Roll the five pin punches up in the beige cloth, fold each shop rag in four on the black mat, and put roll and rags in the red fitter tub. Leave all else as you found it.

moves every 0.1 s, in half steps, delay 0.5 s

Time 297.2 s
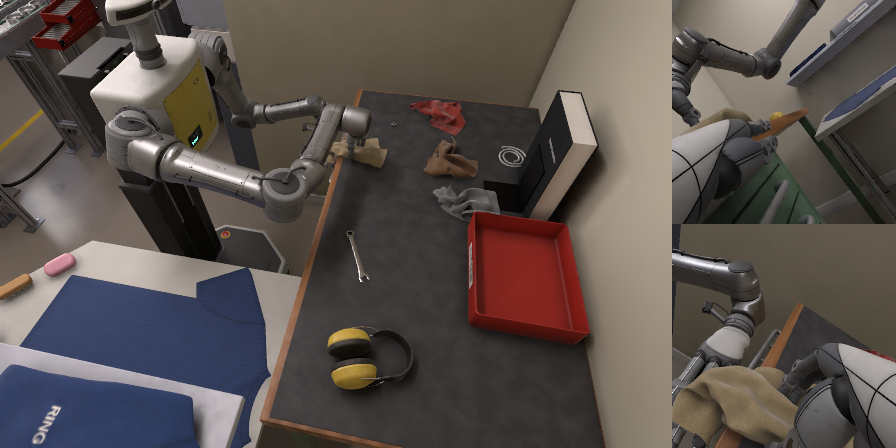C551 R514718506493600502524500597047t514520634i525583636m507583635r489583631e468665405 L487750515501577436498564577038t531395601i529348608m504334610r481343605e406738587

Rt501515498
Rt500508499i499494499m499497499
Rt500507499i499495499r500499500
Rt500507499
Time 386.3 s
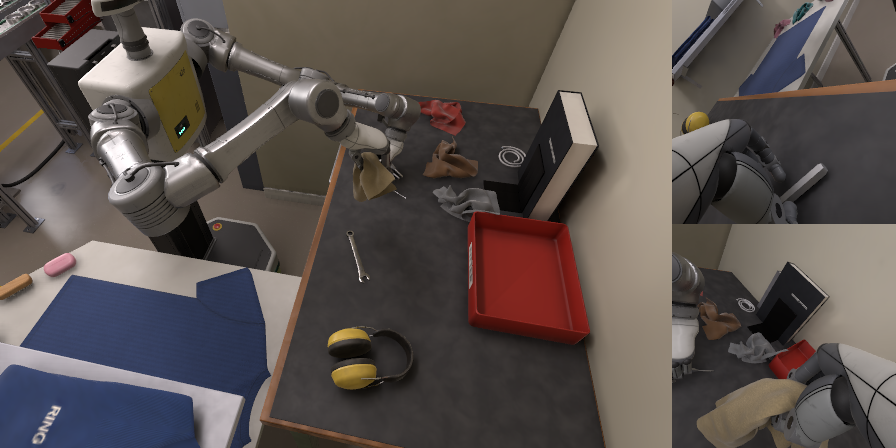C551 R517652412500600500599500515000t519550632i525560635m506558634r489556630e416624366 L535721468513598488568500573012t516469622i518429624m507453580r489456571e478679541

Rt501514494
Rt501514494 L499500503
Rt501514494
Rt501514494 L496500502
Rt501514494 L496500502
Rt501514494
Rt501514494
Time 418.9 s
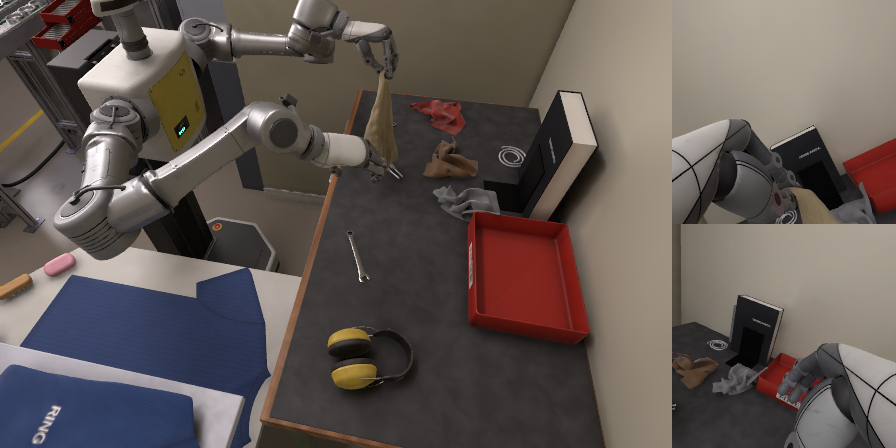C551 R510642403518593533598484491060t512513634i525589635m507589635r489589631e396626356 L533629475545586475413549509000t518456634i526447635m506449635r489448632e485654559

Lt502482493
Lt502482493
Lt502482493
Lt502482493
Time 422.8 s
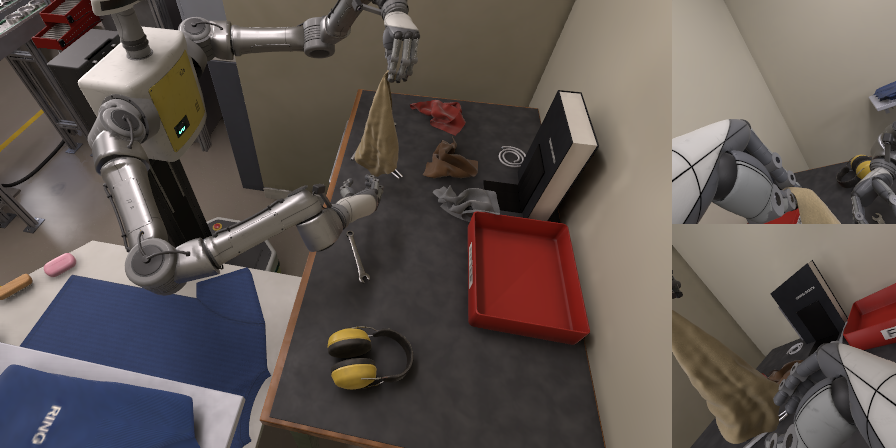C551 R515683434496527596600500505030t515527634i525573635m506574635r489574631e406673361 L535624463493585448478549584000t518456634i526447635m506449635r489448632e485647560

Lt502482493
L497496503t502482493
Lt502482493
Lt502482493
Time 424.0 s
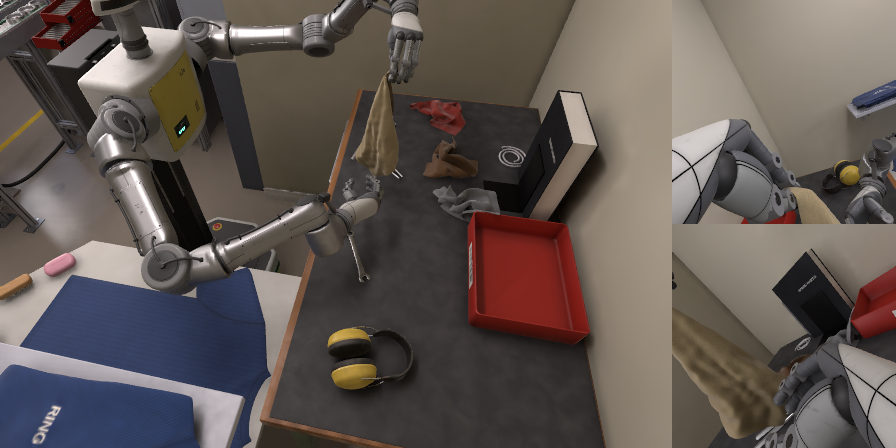C551 R516687437494521598600500506030t515527634i525573635m506574635r489574631e408679364 L535624462488585449485549586000t518455634i526447635m506449635r489448632e485643555

L497498503502502499500t502482493
L495498502506502499500t502482493
L494496501508502498500t502482493
L494496501513502499500t502482493
L492498502517502499500t502482493
L490496502521502497500t502482493
L490496502521502497500t502482493
L489496501521502497500t502483493
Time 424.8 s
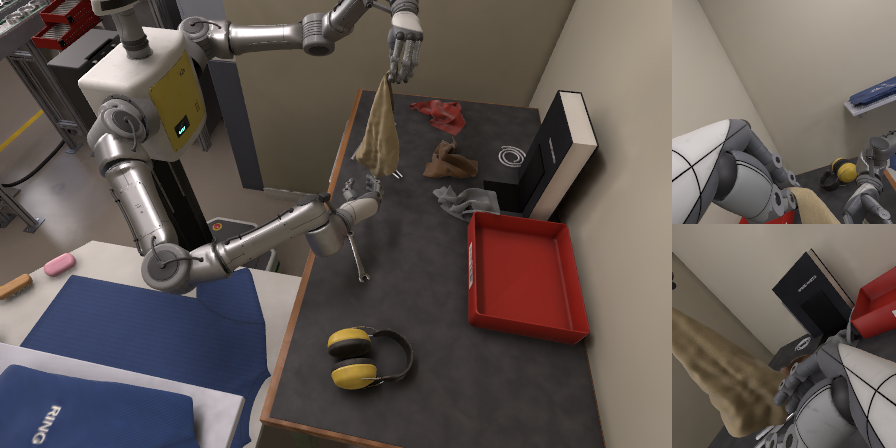C551 R516687437494521598600500506030t515527634i525573635m506574635r489574631e408679364 L535623462488587453487546588000t518455634i526447635m506449635r489448632e485641554

L491496500522502499500t502483493
L492496502523502498500t502483493
L490496502523504496500t502483493
L489498501521504497500t502483493
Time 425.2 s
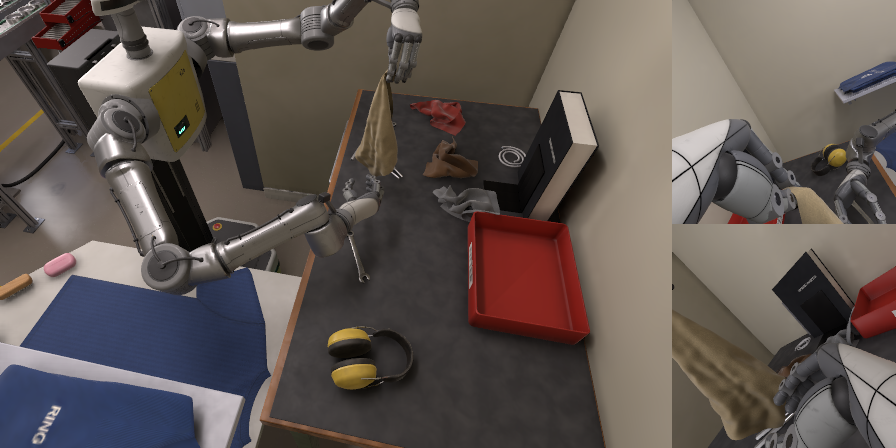C551 R516687437494521598600500506030t515527634i525573635m506574635r489574631e408679364 L534624462488593466489533594000t518455634i526447636m506449635r489448632e484634550

L489498501522502499500t502483494
L490496502523502496500t502483494
L490496502521502497500t502483494
L491498500517502499500t502483493
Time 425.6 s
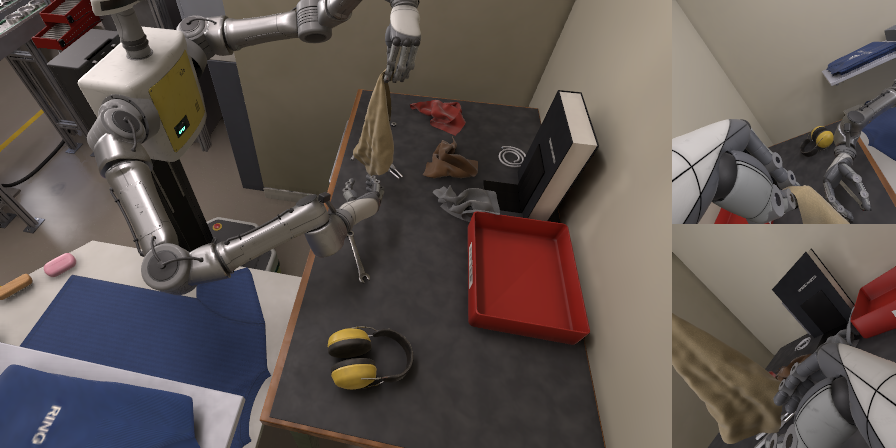C551 R516687437494521598600500506030t515527634i525573635m506574635r489574631e408679364 L533623462489598482491517598000t518455634i526447636m506449635r489448632e482625544

L492500502513502499500t502483493
L493498503508502498500t502483493
L494498507505502498500t502483493
Lt502483494
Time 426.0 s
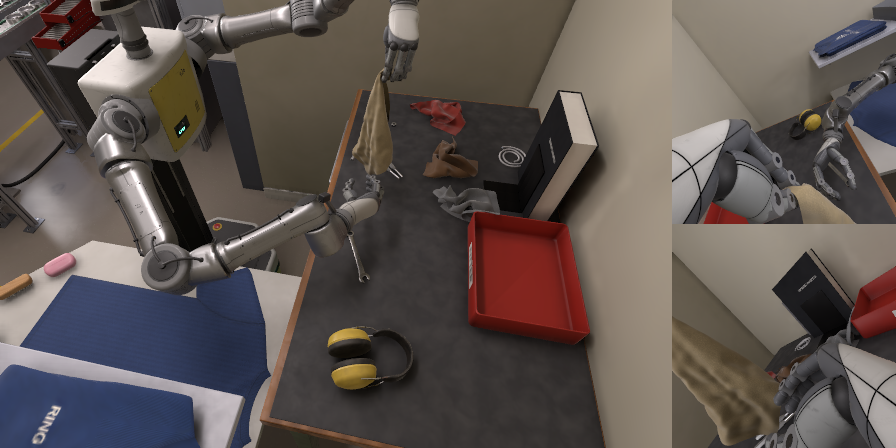C551 R516687437494521598600500506030t515527634i525573635m506574635r489574631e408679364 L531623463490599498493502600000t518455634i526446636m506449635r489448632e479618537

Lt502483494
L495500502t502483494
Lt502483493
Lt502483493i496512495
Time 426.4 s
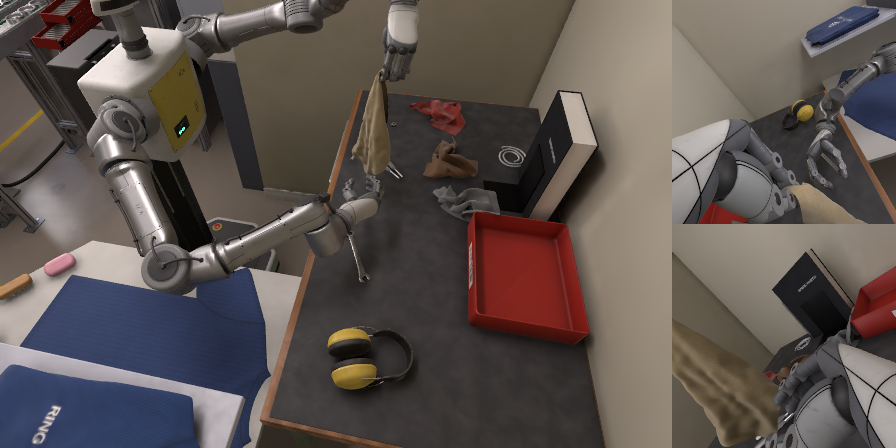C551 R516687437494521598600500506030t515527634i525573635m506574635r489574631e408679364 L531623463490599505495495600000t518455634i526446636m506449635r489448632e477614532

Lt502483493
Lt502483493
Lt502484493
Lt502484493
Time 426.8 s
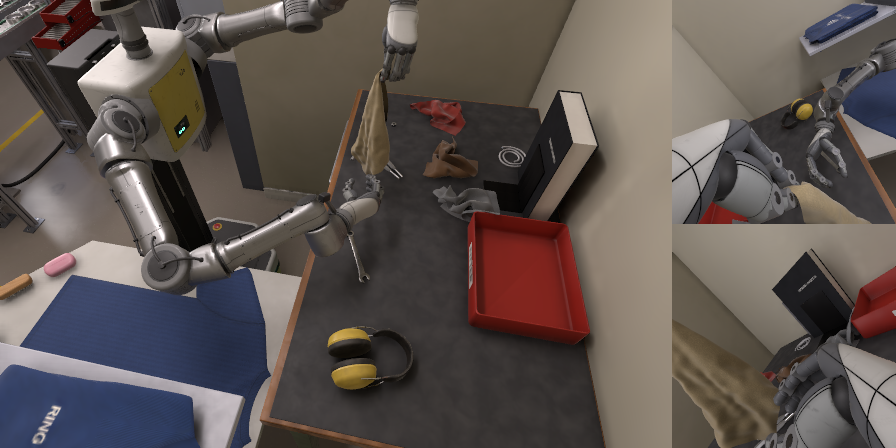C551 R516687437494521598600500506030t515527634i525573635m506574635r489574631e408679364 L531623462491599505495494600000t518454634i526446636m506449635r489448632e477614532

Lt502484493
Lt502483494
Lt502483494
Lt502483494
Lt502484493
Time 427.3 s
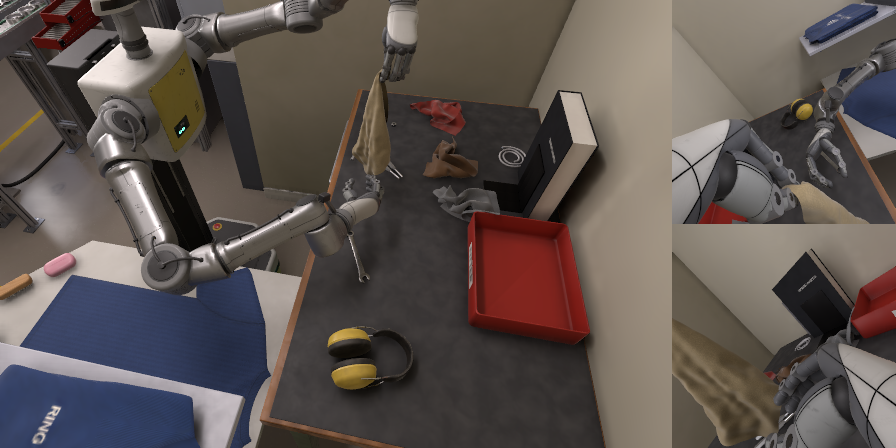C551 R516687437494521598600500506030t515527634i525573635m506574635r489574631e408679364 L531623462491599505495494600000t518454634i527446636m506450635r489448632e477614532

L494500505t502484493
Lt502484493
Lt502484494
Lt502483494
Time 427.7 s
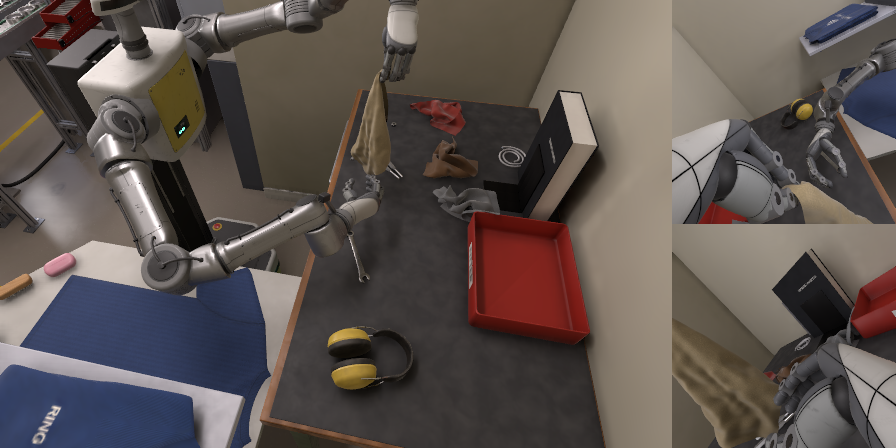C551 R516687437494521598600500506030t515527634i525573635m506574635r489574631e408679364 L531623462491599505495494600000t518454634i527445636m506449635r489448632e477614532

Lt502483494
Lt502484493
Lt502484493
Lt502484493
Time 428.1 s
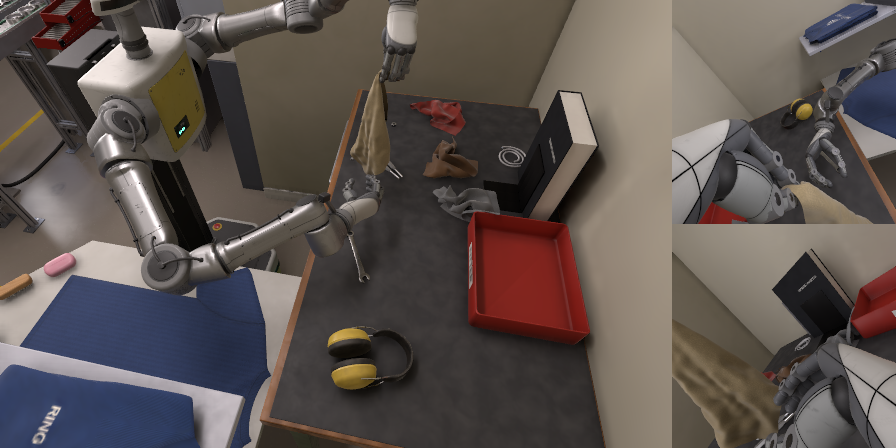C551 R516687437494521598600500506030t515527634i525573635m506574635r489574631e408679364 L531624463491599505495494600000t518454634i527446636m506450635r489448632e477614532

Lt502484494
Lt502483494
Lt502483494
Lt502484494
Lt502484493
Lt502484493
Lt502484493
Lt502484494
Lt502484494
Lt502484494
Lt502484494
Lt502484494
Lt502484493
Lt502484493
Lt502484493
Lt502483494
Lt502483494
Lt502483494
Lt502484493
Lt502484493
Lt502484493
Lt502483494
Lt502483494
Lt502483494
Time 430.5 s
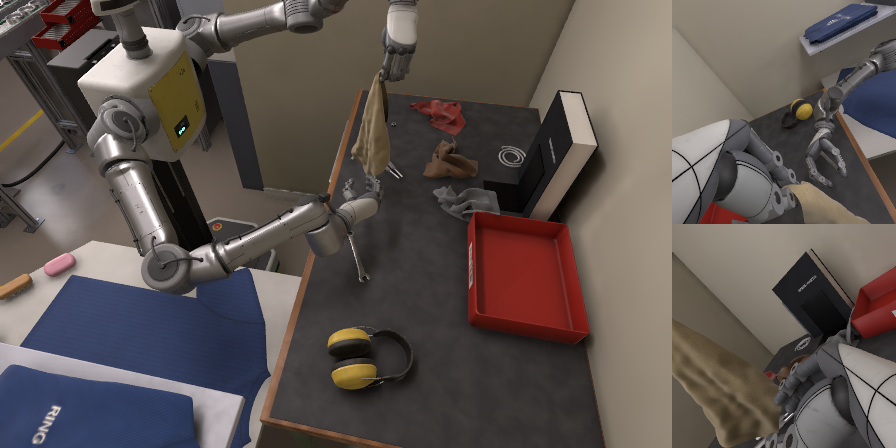C551 R516687437494521598600500506030t515527634i525573635m506574635r489574631e408679364 L531623463491599505495494600000t518454634i527446636m506450635r489448632e477614532

R498494495497502499500 L498500505498500496500t502484493
R496490486495502498500 L502502510498500495500t502484493
R494486477488504499500 L508504514498500490500t502484493
R492482468484506499500 L514504516497500484500t502484494
R492476458480508496500e483452477 L519506518496500477500t502484494
R489474448478510495500 L524508520495502476500t502484494
R489472443474512496500 L528510522495502474500t502484494e512524536
R489474443474510496500 L528508522495502474500t502484494e511524539
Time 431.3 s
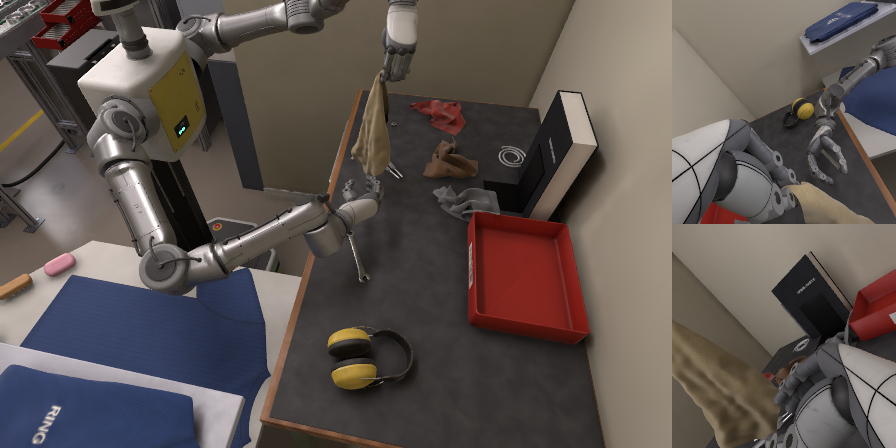C551 R516686434495524597600499505030t515527634i525573635m506574635r489574631e406676362 L532624463494600504495495600000t518454634i527446636m506450635r489448632e478616535

R490472445473510495500 L528510522495500474500t502484494e510528537
R490472445473510495500 L527510521495502474500t502484494
R490474445474510496500 L524512520495502474500t502484494
R489476448474510496500 L524514518495502474500t502484494
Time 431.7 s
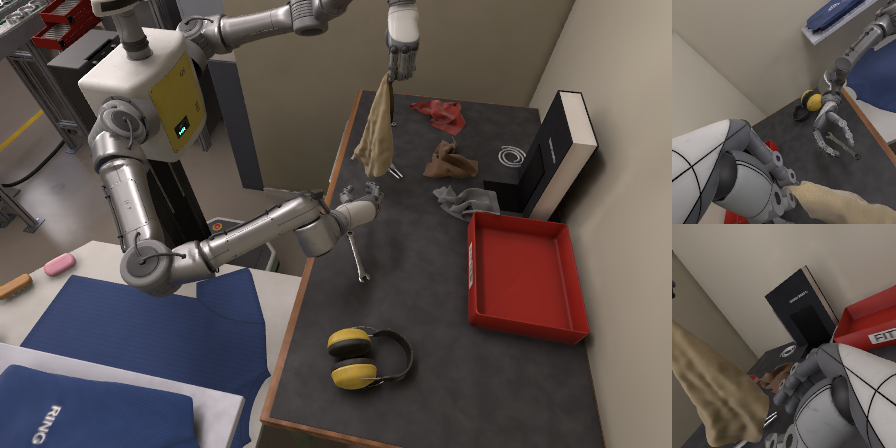C551 R515682424503538592600497498030t515527634i525573635m506574635r489574631e401664356 L538626466510599502495499600000t518454634i527446636m506450635r489448632e481622543

R491478451473510495500 L524514518495502474500t502484493
R495480456473510495500 L524516518495500476500t502484493
R498484457472504497500 L526522519497500484500t502484493
R500486456472496497500 L528530518499500489500t502484494
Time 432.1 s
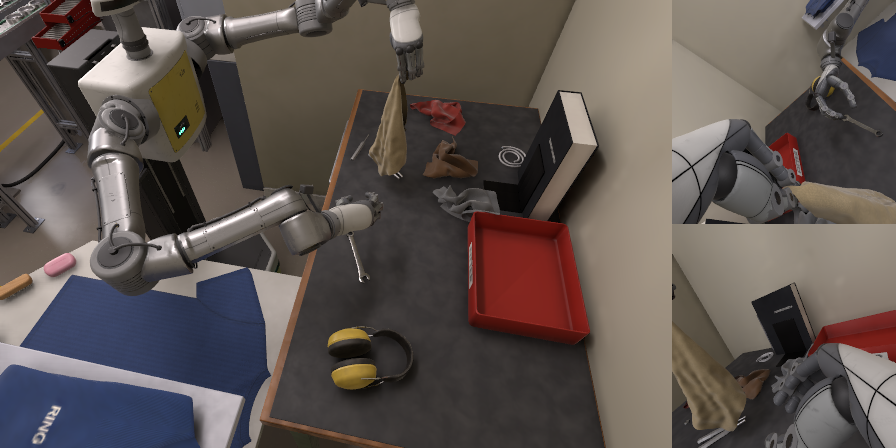C551 R513677410511555583599493491030t515527634i525573635m506574635r489574631e394653352 L545628470530595498496503600000t518454634i527446636m506450635r489448632e484628552

R501490460473492499500 L527536516499500494500t502484494
R503492463473492499500 L521540512499500494500t502484494
R503490468472490497500e519486507 L510542507499500494500t502484494
R503492468472490497500 L496542500500500496500t502484494
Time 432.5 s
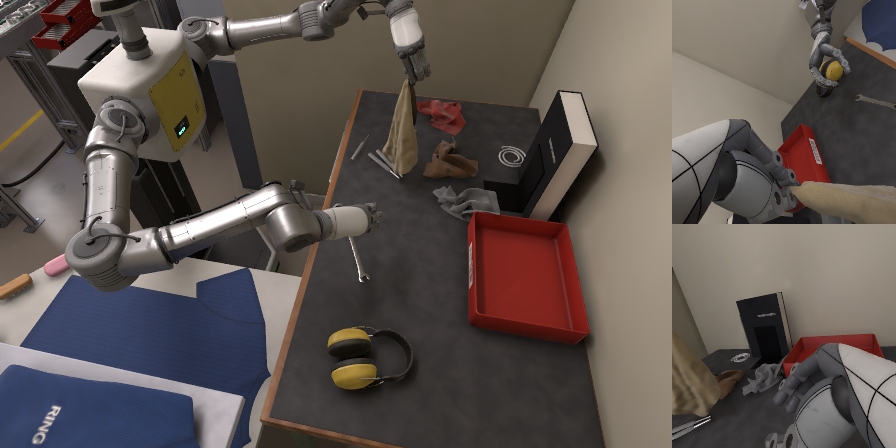C551 R512673397519572567598487487030t515527634i525573635m506574635r489574631e390645351 L553632474547588494498508600000t518454634i527446636m506450635r489448632e485635559

R503494468473492499500 L483540492t502484494
R504496470473492499500 L475534485499500503500t502484494
R504496474475492498500 L470532483500500504500t502484494
R503496479478494499500 L468530482500500504500t502484494
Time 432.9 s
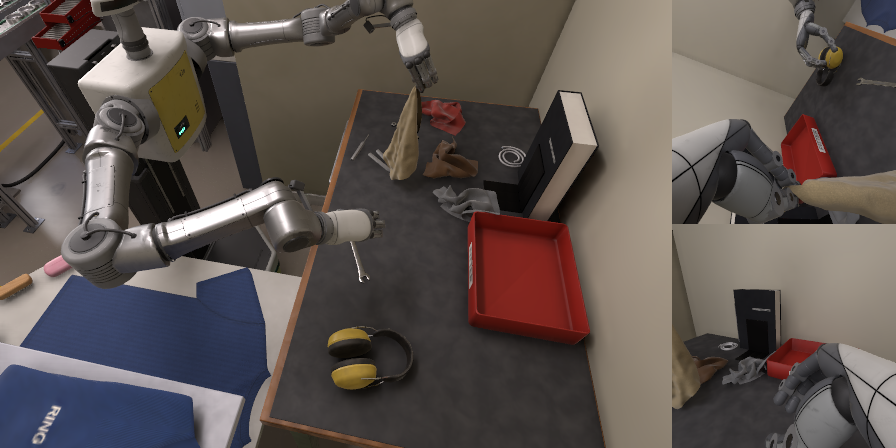C551 R513673389516582555599484495030t515527634i525573635m506574635r489574631e392643352 L558640475551586494498508600000t518454634i527446636m506450635r489448632e485642562

R501496484484496499500 L465530481500500504500t502484494
R499496489488498499500 L465528481500502504500t502484494
R500496496493498499500 L465528481500502504500t502484493
L466528483500500504500t502484493
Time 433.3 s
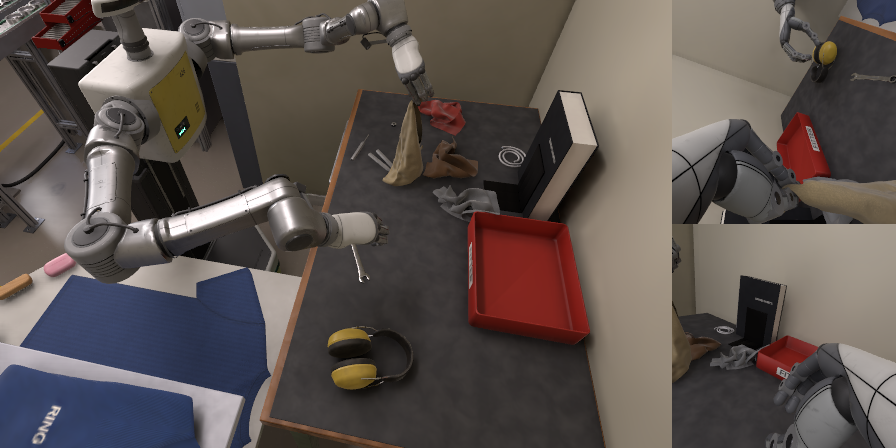C551 R514672381514591538598483505030t515527634i525573635m506574635r489574631e394641353 L554648473551586494498508600000t518454634i527445636m506450635r489448632e485648563

L466526483500500504500t502484493
L465528481500500504500t502484494
L465528481500500504500t502484494
L467528480500500504500t502484494
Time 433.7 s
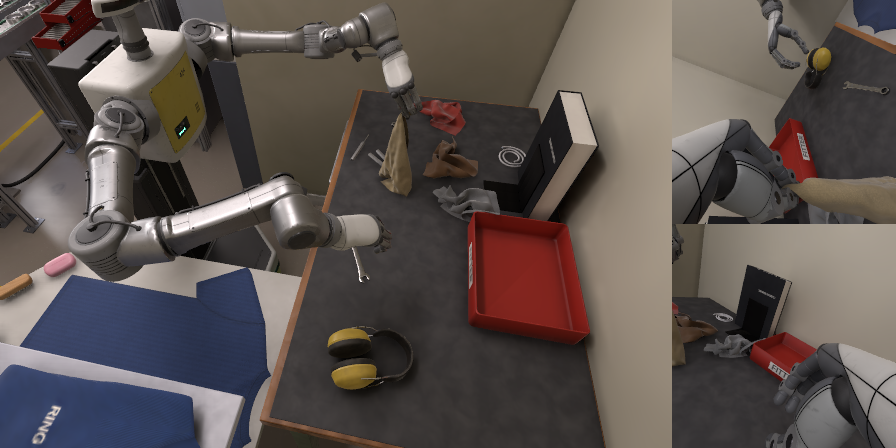C551 R515672376514595529598483510030t515527634i525573635m506574635r489574631e395640353 L547655468548587494498508600000t518454634i527445636m506450635r489448632e485653562

L468528482t502484494
L468528482499500503500t502484494
L466528483498500505500t502484494
L466528483t502484494
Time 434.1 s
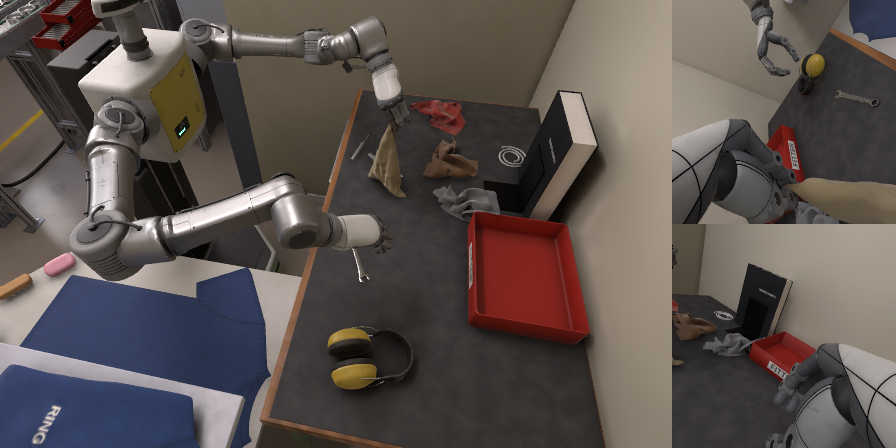C551 R515672376514595528598483510030t515527634i525573635m506574635r489574631e396640353 L540662463546589494498507600000t518454634i527446636m506450635r489448632e485658561

L465528481500500504500t502484494
L467526480t502484494
L465528481500500504500t502484494
L466528483t502484493
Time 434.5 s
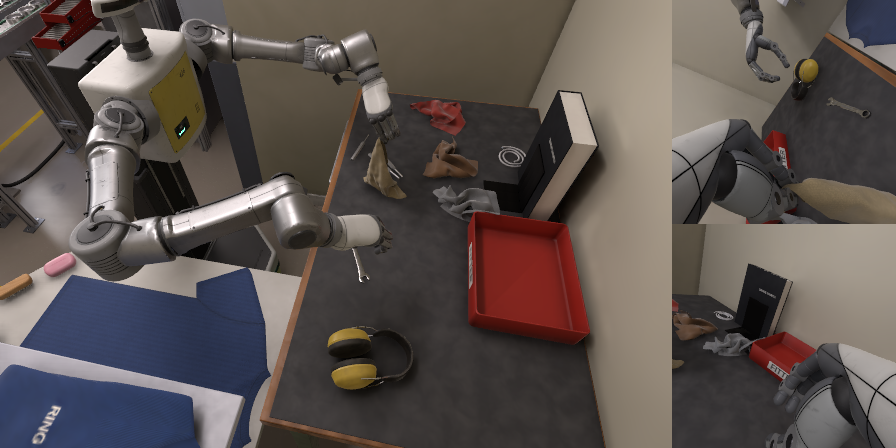C551 R515672376514595528598483510030t515527634i525573635m506574635r489574631e396640353 L533668459543590494497508600000t518454634i527445636m506450635r489448632e484663560

L468528482499502503500t502484493
L468528482500500504500t502484493
L465528481500500504500t502484494
L465528481500500504500t502484494
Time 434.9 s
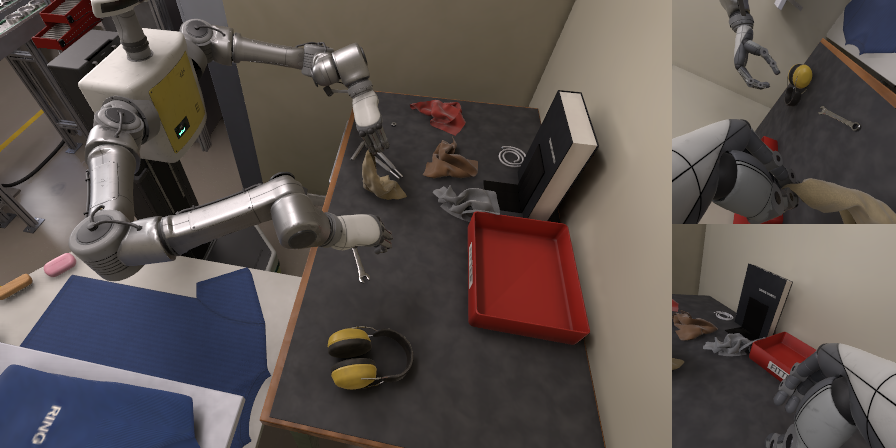C551 R515672376514595528598483510030t515527634i525573635m506574635r489574631e396640353 L526675454541591494497508600000t518454634i527445636m506450635r489448632e483668558

L468528482499500503500t502484494
L468528482499500503500t502484494
L466528483500500504500t502484494
L465528481500500504500t502484494
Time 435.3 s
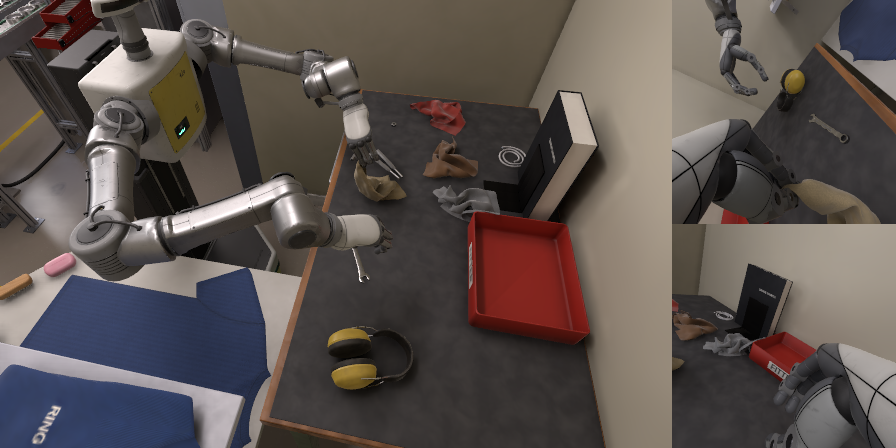C551 R515672376514595528598483510030t515527634i525573635m506574635r489574631e396640353 L518682449538592494497508600000t518454634i527446636m506450635r489448632e482672555

L467526480499500503500t502484494
L468528482499500503500t502484494
L466528483500500504500t502484494
L465528481500502504500t502484493
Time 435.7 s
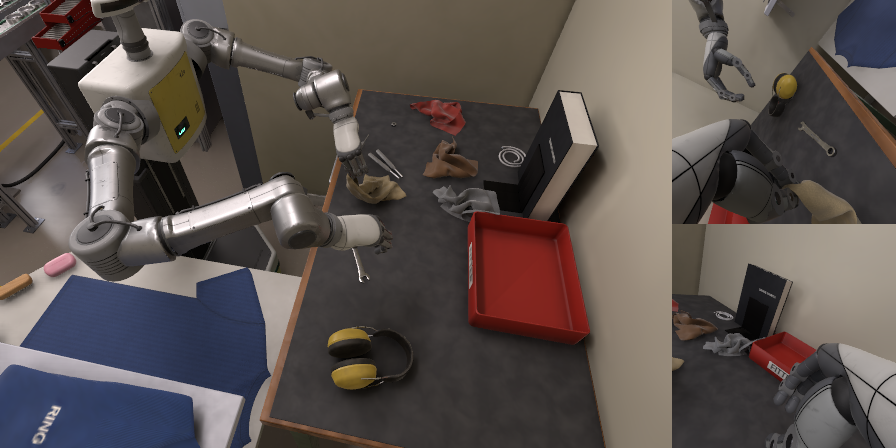C551 R515672376514595528598483510030t515527634i525573635m506574635r489574631e396640353 L512688445536593494497508600000t518454634i527445636m506450635r489448632e481677552

L467528480499502503500t502484493
L467528480499500503500t502484493
L466526483500500504500t502484494
L466526483500500504500t502484494
